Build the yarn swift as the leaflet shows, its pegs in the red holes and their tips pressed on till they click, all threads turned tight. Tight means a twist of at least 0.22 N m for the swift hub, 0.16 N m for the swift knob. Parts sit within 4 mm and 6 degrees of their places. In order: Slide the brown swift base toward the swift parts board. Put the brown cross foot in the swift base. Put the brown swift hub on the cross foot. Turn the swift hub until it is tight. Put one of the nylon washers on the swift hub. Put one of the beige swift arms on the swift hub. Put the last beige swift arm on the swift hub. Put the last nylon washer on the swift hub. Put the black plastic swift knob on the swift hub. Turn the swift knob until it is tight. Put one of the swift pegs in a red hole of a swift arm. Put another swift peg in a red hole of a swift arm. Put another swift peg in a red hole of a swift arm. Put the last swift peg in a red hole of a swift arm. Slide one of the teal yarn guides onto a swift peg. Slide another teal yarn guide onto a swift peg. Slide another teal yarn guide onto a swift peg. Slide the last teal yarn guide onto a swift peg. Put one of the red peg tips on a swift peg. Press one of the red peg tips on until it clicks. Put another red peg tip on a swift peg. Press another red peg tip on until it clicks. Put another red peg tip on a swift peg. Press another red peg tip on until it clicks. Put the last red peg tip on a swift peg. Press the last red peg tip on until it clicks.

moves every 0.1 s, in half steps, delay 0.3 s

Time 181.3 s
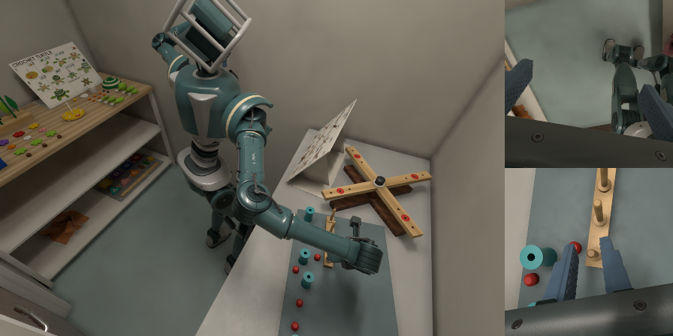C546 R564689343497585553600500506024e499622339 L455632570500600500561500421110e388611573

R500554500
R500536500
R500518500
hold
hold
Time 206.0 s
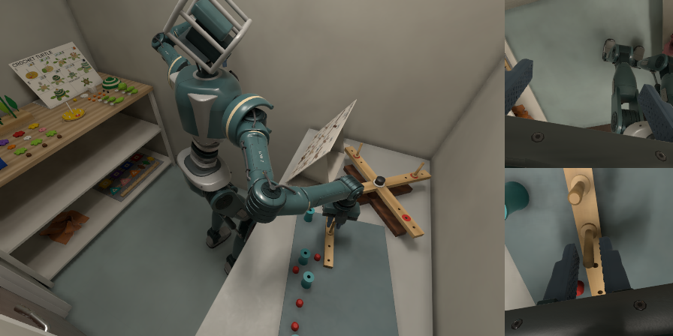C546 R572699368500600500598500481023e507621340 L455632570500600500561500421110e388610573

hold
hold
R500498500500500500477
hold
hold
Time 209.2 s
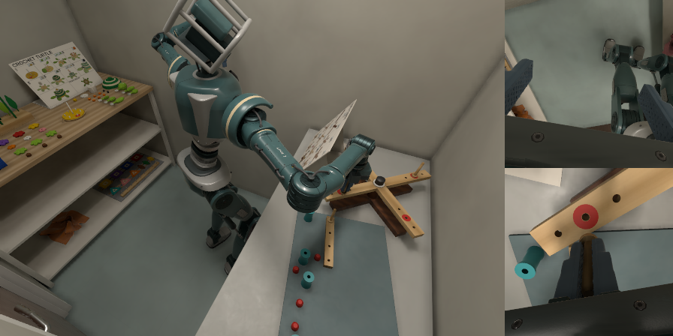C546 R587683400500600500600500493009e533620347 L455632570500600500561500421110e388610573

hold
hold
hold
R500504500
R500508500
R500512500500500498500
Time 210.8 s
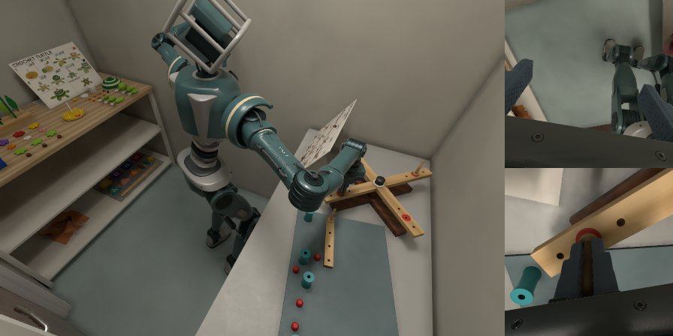C546 R587690404506600502600494493009e534621348 L455632570500600500561500421110e388610573

R502524500
R502524500
R502522498
hold
R504520497
R502510498499500504500
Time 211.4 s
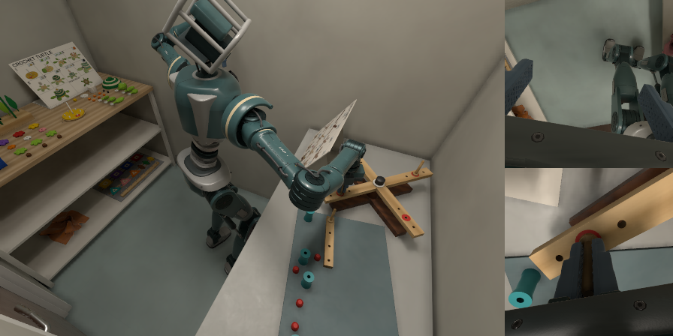C546 R587691404507600501600493493009e535621348 L454632570500600500561500421110e388610573

R502500498499500506500
R502494498499500508500
R504490499497500509514
R502492500497500507500
hold
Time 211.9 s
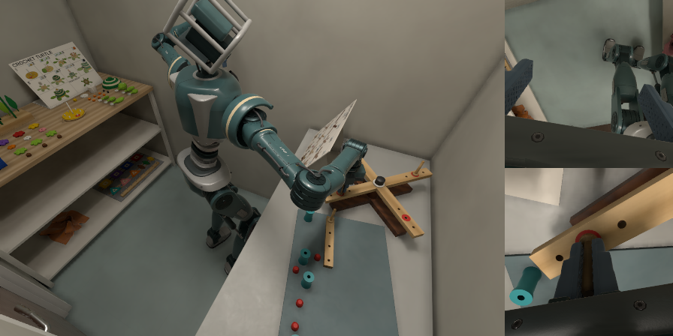C546 R587691404504600501600496493009e536621348 L455632570500600500561500421110e388611573

R500498500
hold
hold
hold
R500474500
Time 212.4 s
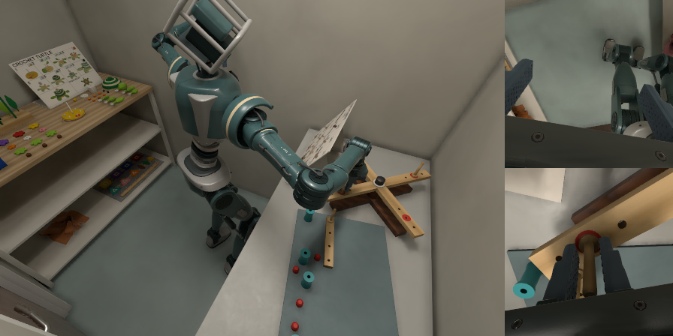C546 R587689404500600500600500493023e537621349 L455632570500600500561500421110e388610573

R500444500
R500422500
R500414498
R497430496
R495456493502504500500
R488490478508512501500e467512484
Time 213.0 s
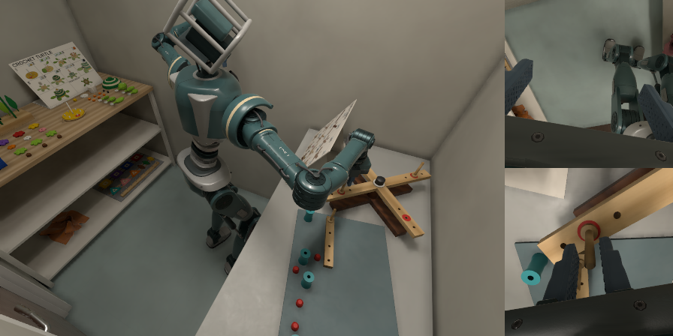C546 R587679404501600500600499493023e536621349 L455632570500600500561500421110e388610573

R479518461516518499500e436520473
R470538445522526496500
R466550435526532495500
R465558433526532495500
R468554437523530494500
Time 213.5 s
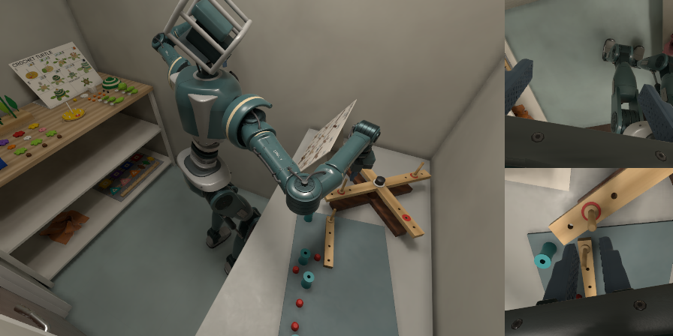C546 R585670399501600506599500485023e529623345 L455632570500600500561500421110e388610573

R475542450517524493500e414524495
R483530464513518494500
R493516483
hold
hold
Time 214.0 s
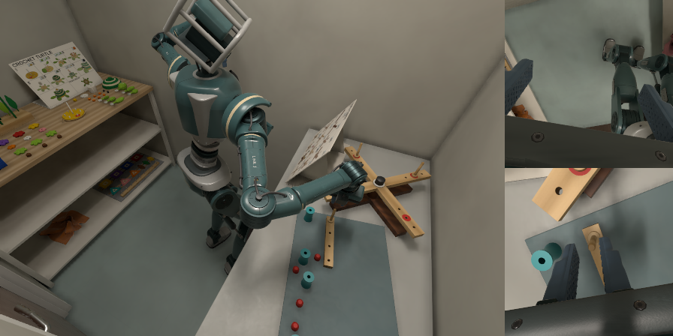C546 R576683382511596525591500459023e500628340 L455632570500600500561500421110e388610573

hold
R506514509
R511532516
R508542513
R503546504e506510501
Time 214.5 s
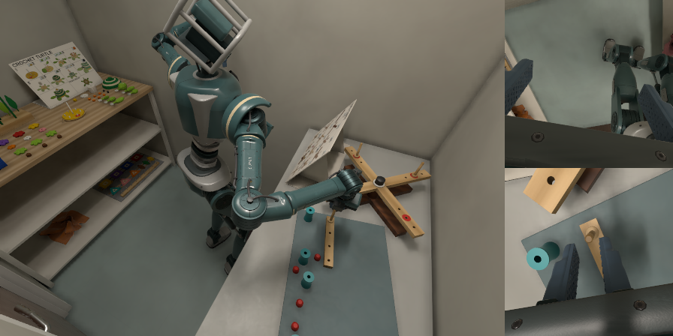C546 R575686381514595528590500456023e497630340 L455632570500600500561500421110e388610573

R500556502e509514503
R500564502e511512502
R500556500e511508502
R500538500e506506501
R500518500
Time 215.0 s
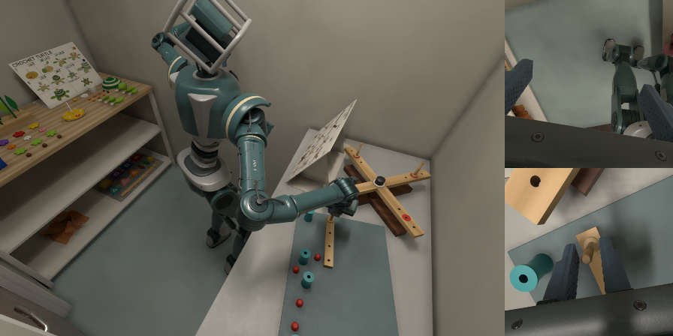C546 R576699382513595528590500456023e500631340 L455632570500600500561500421110e388610573

R500506500
hold
R500500500500500500477
hold
hold
hold
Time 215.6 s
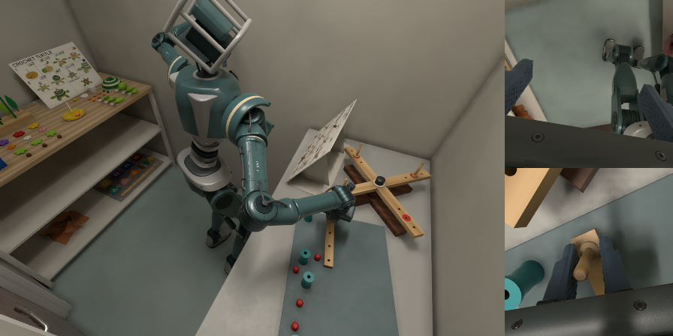C546 R576706382514595527590500456023e502633340 L455632570500600500561500421110e388610573

hold
hold
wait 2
R500484500
R500466498
R500450498
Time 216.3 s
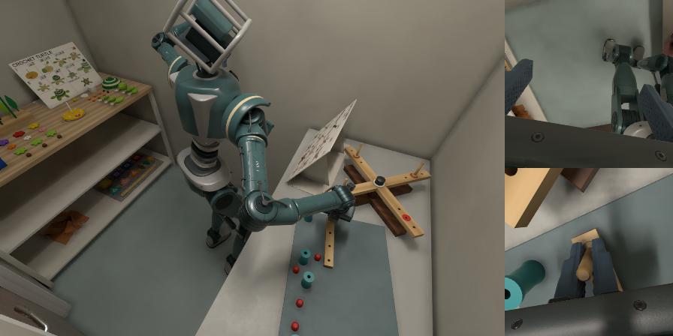C546 R576706382514595528590500456009e502633340 L455632570500600500561500421110e388610573

R504442497500502500500e492496499
R524440496500506500500e510496500
R549442489500510500500e531496501
R578446484500514502500e562490503
R600450480500518502500e579492508
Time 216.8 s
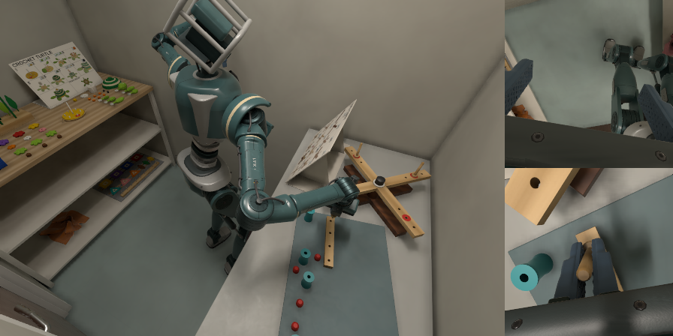C546 R577695382514595527589500455009e500631340 L455632570500600500561500421110e388610573

R612458478500520500500
R615464475500522498500
R615472475498524498500
R617480475498524498500
R615492475498522498500
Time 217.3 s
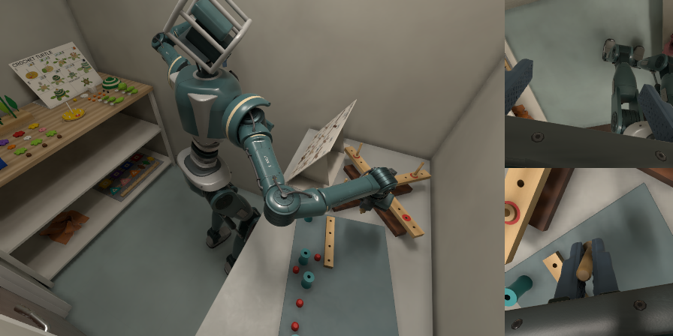C546 R605680376518595525580501440009e522627343 L455632570500600500561500421110e388610573

R604504477500520500500
R576520482500516498500
R545530488498510498500
R519522492
R506508497
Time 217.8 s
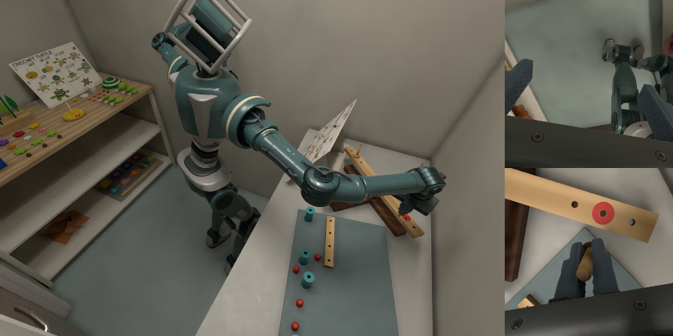C546 R631678371522595522568501427009e542622352 L455632570500600500561500421110e388610573

hold
hold
hold
R512502510
R522504518
R522510520
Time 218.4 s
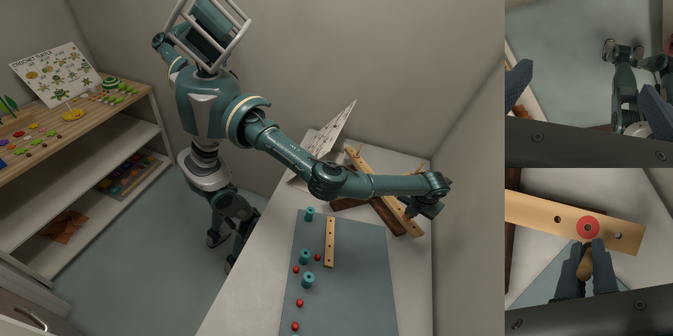C546 R635682370523595520566500425009e548621356 L455632570500600500561500421110e388610573

R517512515
R510508508
hold
hold
hold
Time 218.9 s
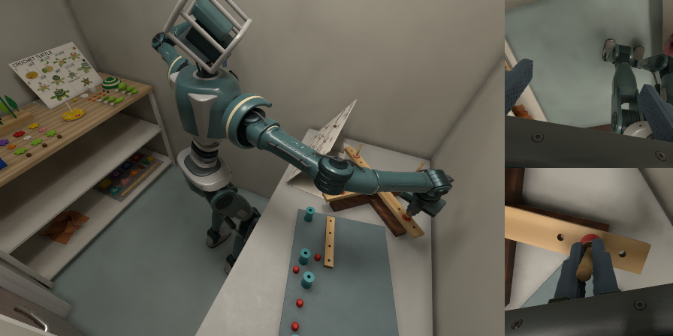C546 R639684374523595520566500425009e552620360 L455632570500600500561500421110e388610573

R500504498
R500508500
R500510500502500502500
R500512498504500501500
R500516498506500501500
R502518498506500501500
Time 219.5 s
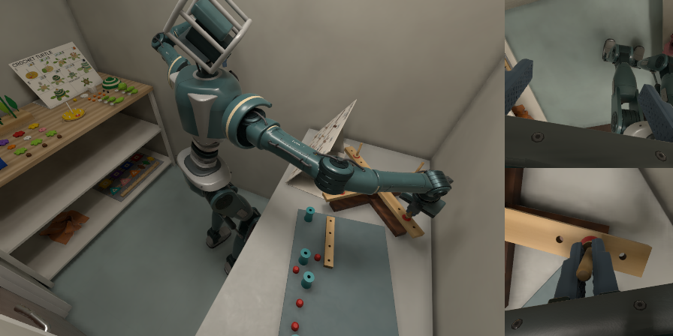C546 R640685374523595520566500425009e553620361 L455632570500600500561500421110e388610573

R502518500504500501500
R500518500
R500514500
hold
hold
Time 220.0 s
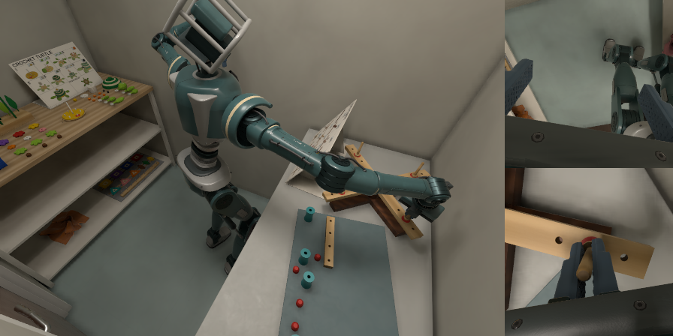C546 R640689373522594525566504425009e554621362 L455632570500600500561500421110e388610573

R500518500
R500524500
R500524500
R498522500
hold
R498516500
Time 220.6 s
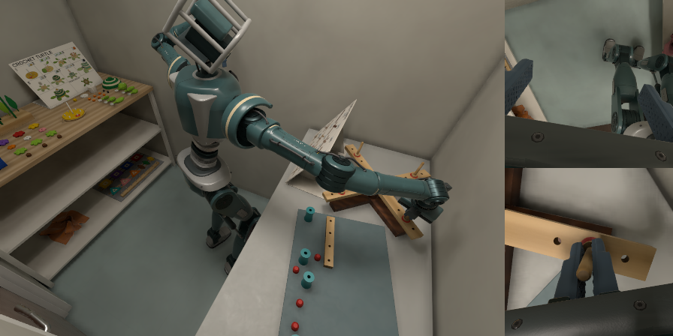C546 R640690373522594525566504425009e555621363 L455632570500600500561500421110e388610573

R500508500
R500498500496500501500
R498492500494500501500
R498488500492500499514
hold
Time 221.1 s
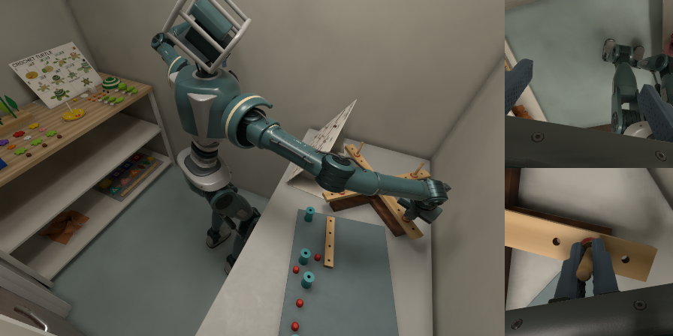C546 R640691374523594524566504425009e554621362 L455632570500600500561500421110e388610573

R500494502
hold
R500500500
hold
hold
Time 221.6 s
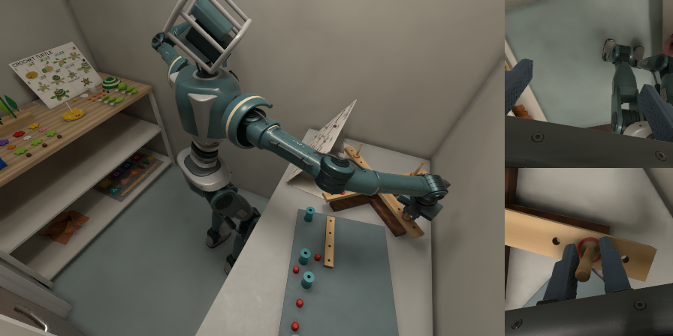C546 R640689374523595520566500425023e554621361 L455632570500600500561500421110e388610573

R500474500
R500444500
R498422498
R493416493500504500500
R480428479498520500500
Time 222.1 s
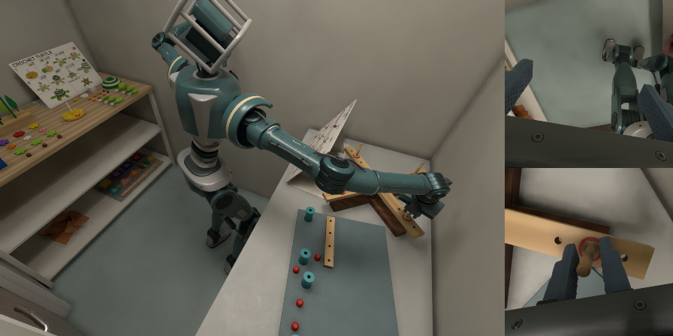C546 R640685374523595520566500424023e553621361 L455632570500600500561500421110e388610573

R463448464498538500525
R449466452500550500500e440526458
R439480444502558502500e436534459
R436490440500562502500
R436496440500564502500
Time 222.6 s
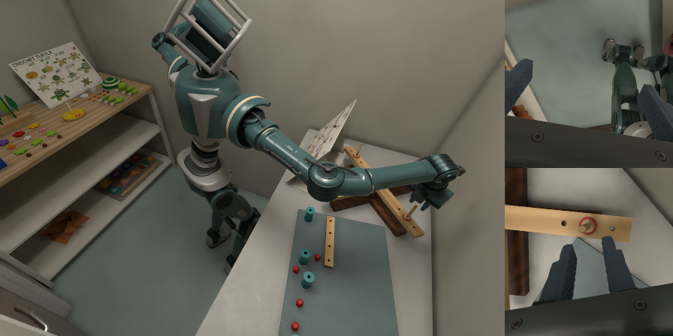C546 R634667368527595515549499413033e546620355 L455632570500600500561500421110e388610573

R434502439500564502500
R434504439500564502500e439524479
R434508441500564500500e442522482
R434510441500564500500e445518486
R432512439500564502500e449514489
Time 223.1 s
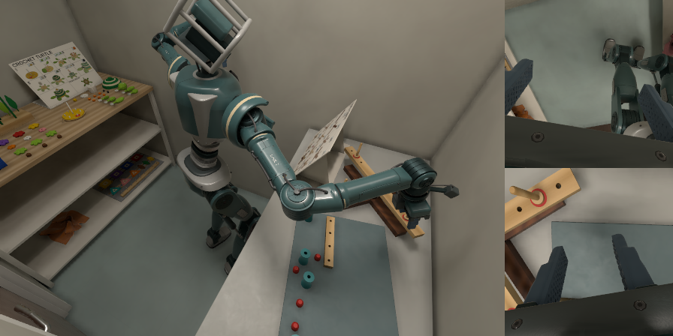C546 R616664352530595498493500400048e528628345 L455632570500600500561500421110e388610573

R432512441500562502500e450512491
R430514441500562502500e450512493
R432514441500562502500e457512496
R432516441500564502500e459510497
R431518443500564502500e461510499
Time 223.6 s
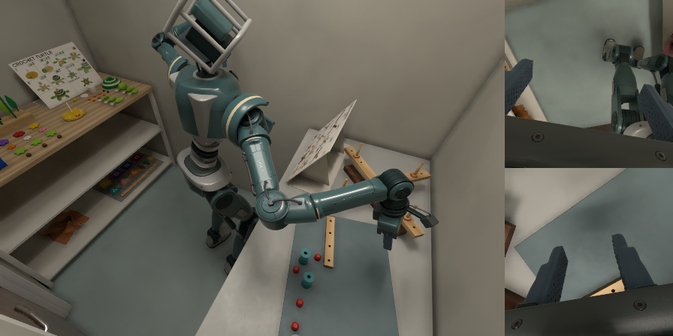C546 R598667335524595481438500422048e513633342 L455632570500600500561500421110e388610573

R431518443500562502500e464512501
R431520443500562500500e465506500
R431520443500562500500e463486497
R431520445500562502500
R429522446500562502500e471482497
